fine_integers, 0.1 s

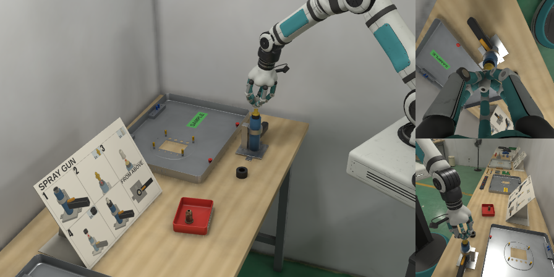R 699 -1 225, 21 3 -98, -39 92 -6, 16, tips 0 -14 146, 15 -5 146, 10 14 146, -10 14 146, -14 -5 146. Camera -487 1318 1191, 62 -57 -54, -67 -74 -1
69927,-71,22518,-5860,28717,-244,1620,0,-1433,14552,1511,-505,14638,995,1408,14610,-958,1372,14584,-1435,-468,14616

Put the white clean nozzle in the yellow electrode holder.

69930,-142,21403,-5850,28696,-200,126,0,-21,13695,-703,558,13039,-218,-687,13110,258,-623,13084,479,499,13316
